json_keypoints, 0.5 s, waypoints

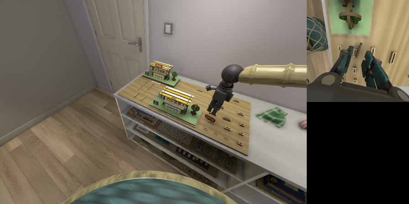R 650 -273 124, 0 0 -100, 79 -61 0, 34. Base. Head 9 44. Camera 131 11 631, 71 11 -69, 15 -99 0
{"arm": {"points": [649.7, -273.1, 244.1, 628.3, -256.5, 124.1, 670.8, -289.5, 124.1]}, "base": [0.0, 0.0, 0.000], "head": [0.151, 0.768]}

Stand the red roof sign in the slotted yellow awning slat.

{"arm": {"points": [649.6, -280.7, 194.1, 628.7, -264.0, 74.1, 670.1, -298.4, 74.2]}, "head": [0.153, 0.768]}
